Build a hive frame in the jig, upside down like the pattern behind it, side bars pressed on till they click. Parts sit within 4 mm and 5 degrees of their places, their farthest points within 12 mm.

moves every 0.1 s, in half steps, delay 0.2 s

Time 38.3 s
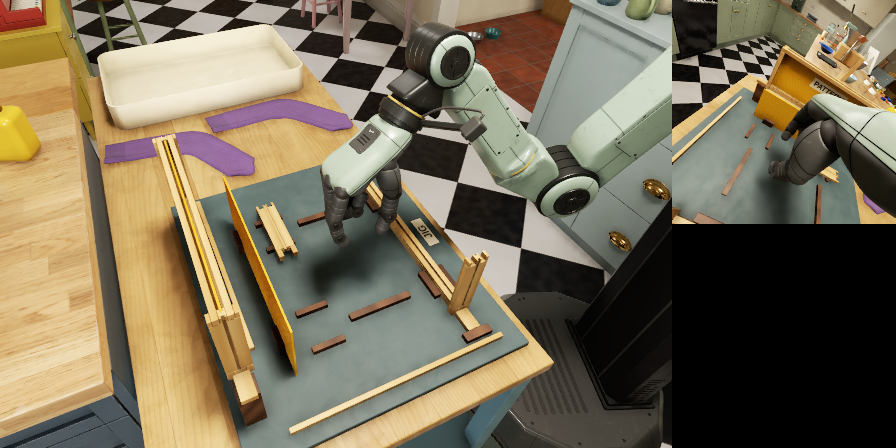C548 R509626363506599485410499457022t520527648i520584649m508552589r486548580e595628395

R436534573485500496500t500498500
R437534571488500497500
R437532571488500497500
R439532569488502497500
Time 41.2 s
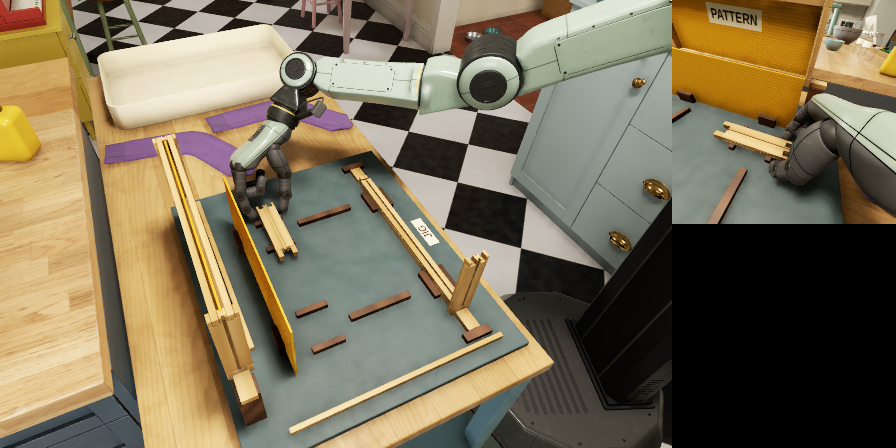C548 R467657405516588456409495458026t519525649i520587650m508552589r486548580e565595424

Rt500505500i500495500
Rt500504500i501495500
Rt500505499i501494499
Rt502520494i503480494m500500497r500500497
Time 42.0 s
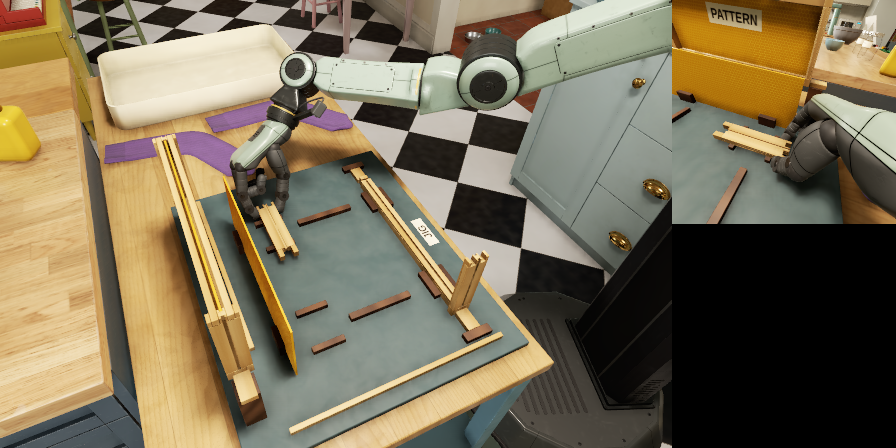C548 R467657405516588456409495458014t520533648i520580650m508552586r486549577e565595424

R508466503t506537485i504462484m500500496r500500497
R513468507498500500500m500500496r500501497
R515476508m500500496r500501497
R513488507
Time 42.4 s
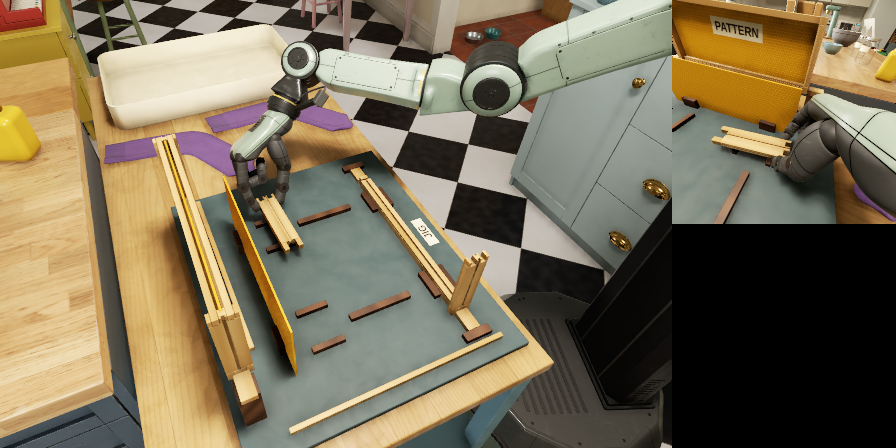C548 R468651406515588456409495458014t518534648i521581650m508552581r487549573e567598423

Rt507537485m500501497r500501497
R502500498
hold
Rr500501498
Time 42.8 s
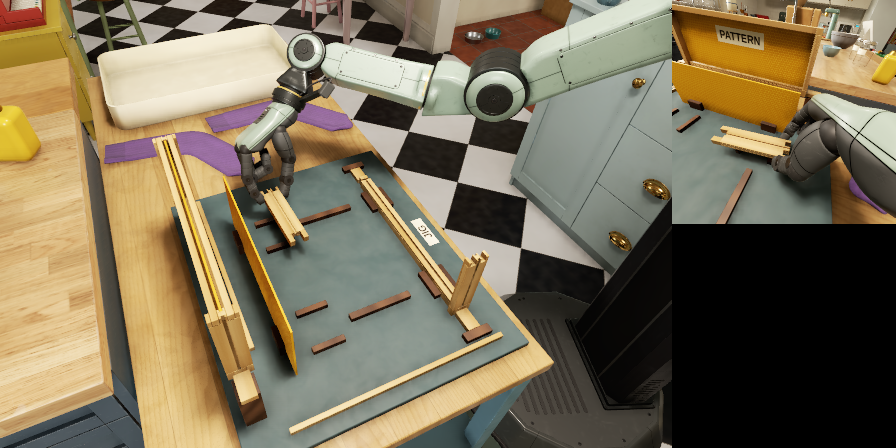C548 R470648407516588455409495458014t519534648i522581650m508553577r486550569e569601424

Rm500501500r500496501
hold
Rr500496502
Rr500498501
Rr500499501
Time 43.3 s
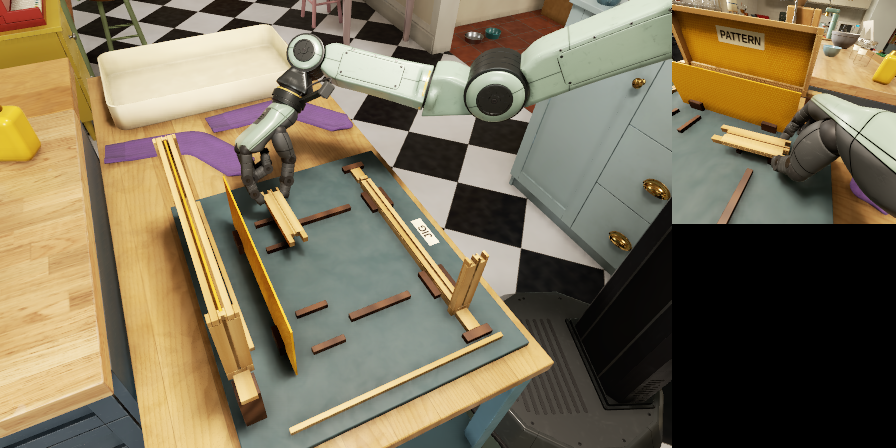C548 R470648406516588455409495458014t519534648i522581650m508554576r487548569e569601424

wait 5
R511492507506500503500
R524482513511502507500
R534476516513502509500
R538474518515502510500
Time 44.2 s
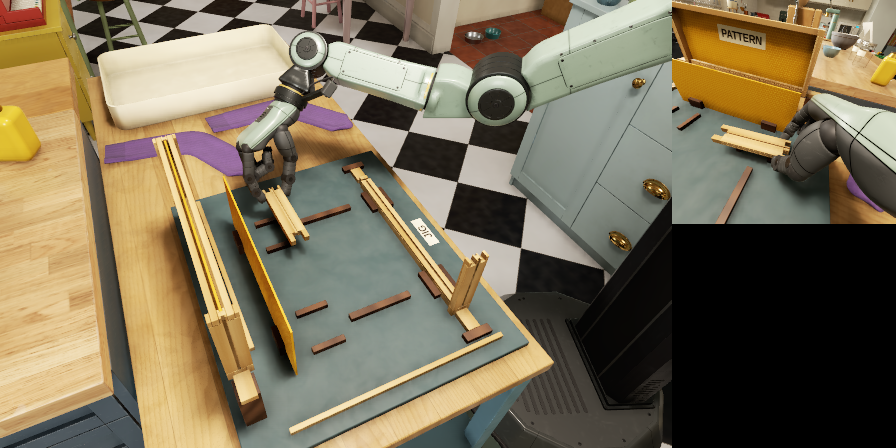C548 R472647408514590458409494458015t519534648i522581650m508554576r487545571e570603423

R540472520517502510500
R547470523521502512500
R551468525524504513500
R555466524524504513500
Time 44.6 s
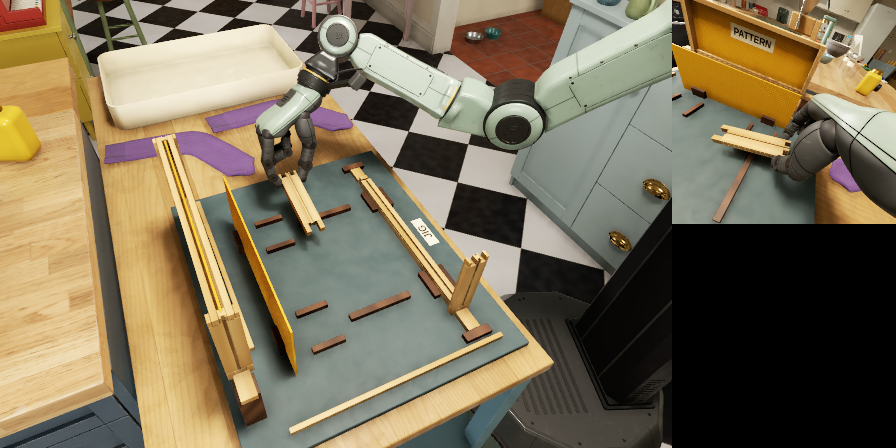C548 R480642412505595470409492459015t519534648i522581650m508554576r487545571e580614421

R557464526526504515500
R557466526530504517500
R555468524530504517500
R553472520530504517500
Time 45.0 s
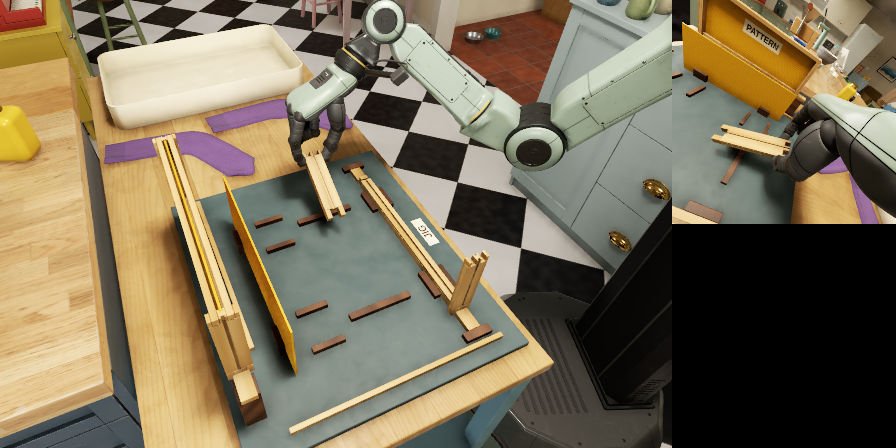C548 R490635418494599486409489461015t519534648i522581650m508554576r487545571e591623419

R550474519530504517500
R548478517530504517500
R546480517530504517500
R542482515530504517500
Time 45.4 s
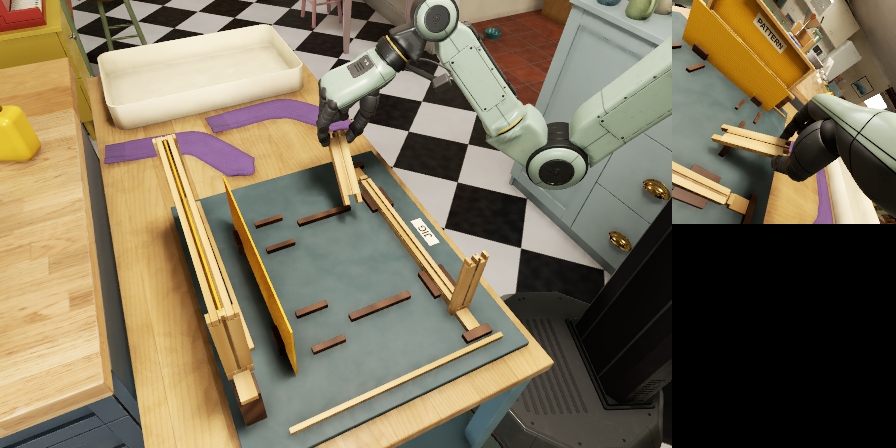C548 R502628424479597510409485461015t520534648i522581650m508554576r487545571e602631414

R540486514530506517500
R538490512530506517500
R535490510528504517500
R531492511528504517500
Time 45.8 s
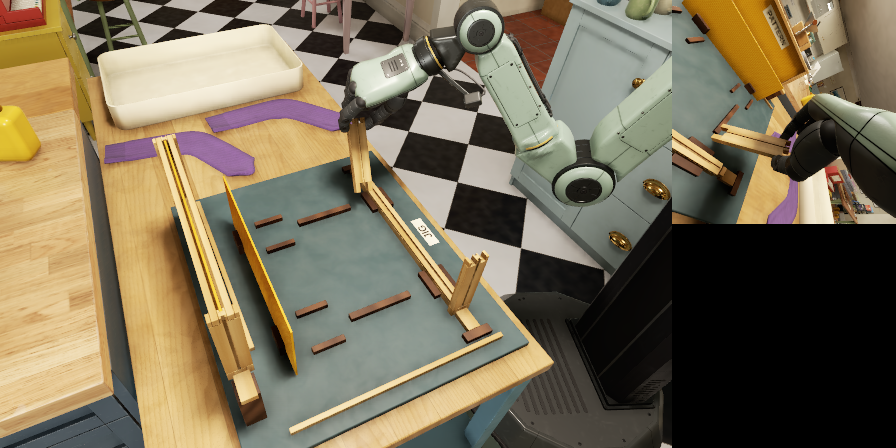C548 R512623429466587535410481461015t520534648i522581650m508554576r487545571e614637409

R527496509530506517500
R525500507530506517500
R523502506528504517500
R518504502526504517500
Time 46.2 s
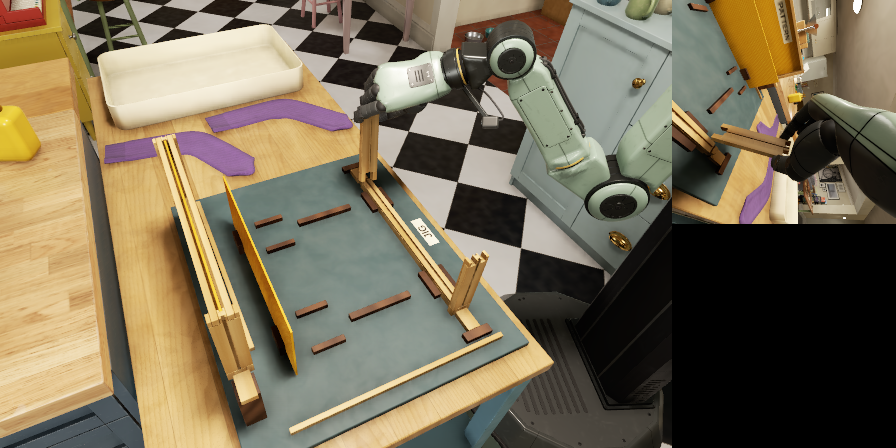C548 R518621431458575552411478460015t520534648i522581650m508554576r487545571e629641404

R514508500522504514500
R512512499517504510500
R510514497515502510500
R508514495511500507500
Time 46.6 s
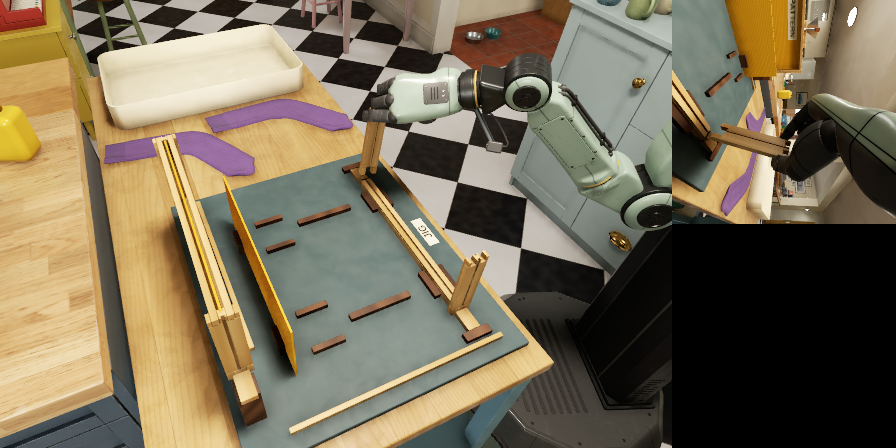C548 R522621433452558566413475458015t520534648i522581650m508554576r487545571e644643400

R506512495507500505500
R502508496504500504500
hold
hold
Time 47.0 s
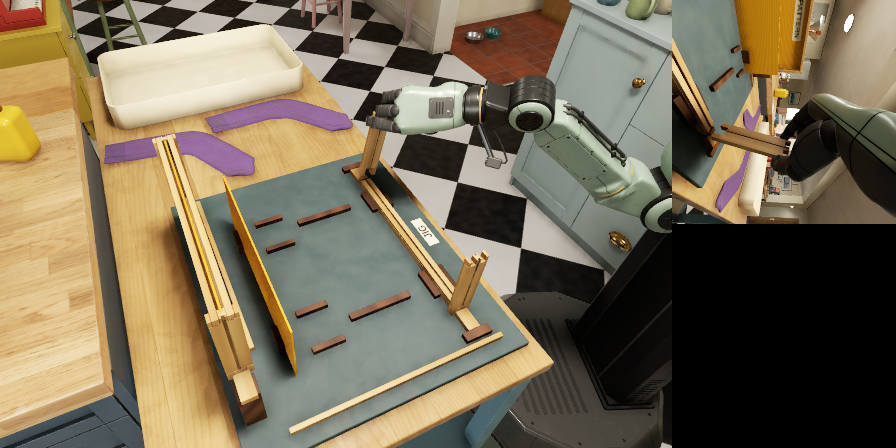C548 R523624432450549571414474457015t520534648i522581650m508554576r487545571e652643399

hold
R500504500504504502500
R500508500506506501500
R500508500504502502500
R500506500
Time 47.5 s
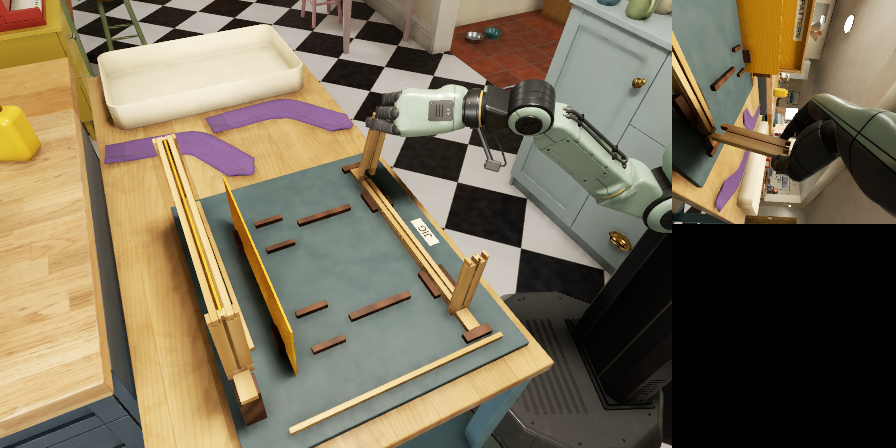C548 R523625432450547573413474457015t520534648i522581650m508554576r487545571e653643399

R500508500
R500508500
R498506498
R496502498
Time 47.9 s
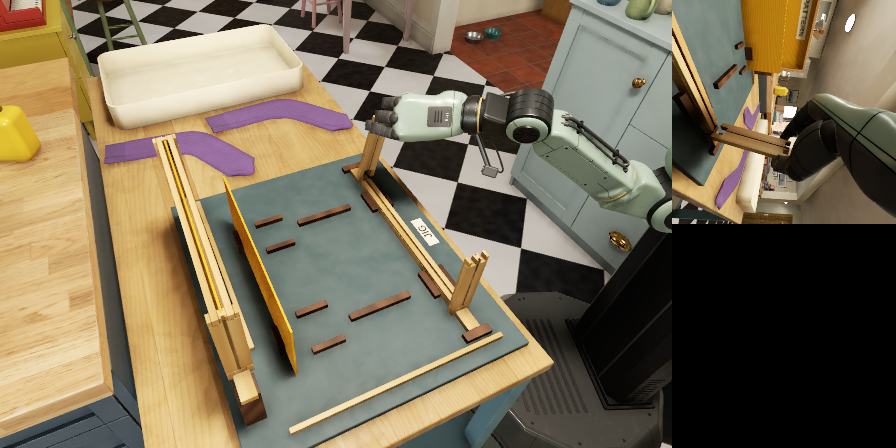C548 R523626432450545574413474458015t520534648i522581650m508554576r487545571e654643399

R494500497502500498500
R489500495501500494500
R479500490506500485500
R470498485512500479500
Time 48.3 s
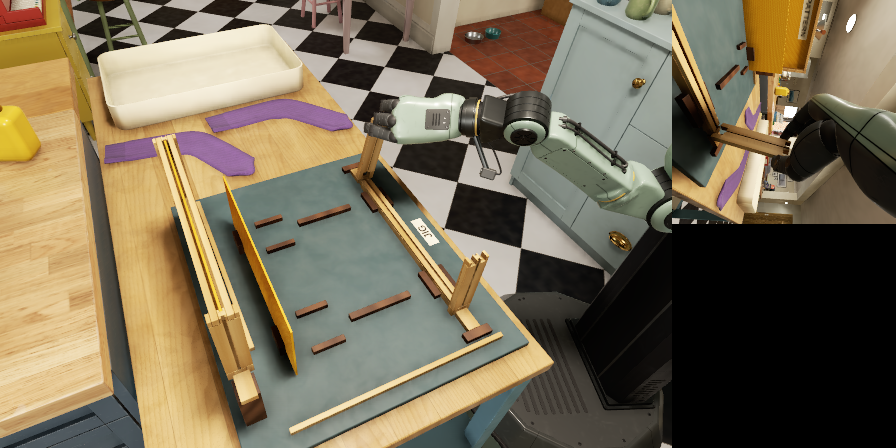C548 R523627432451545574413475457015t520534648i522581650m508554576r487545571e654643399

R474500487510500479500
R485500490506500485500
R495500490503500492500
R499502494501500494500
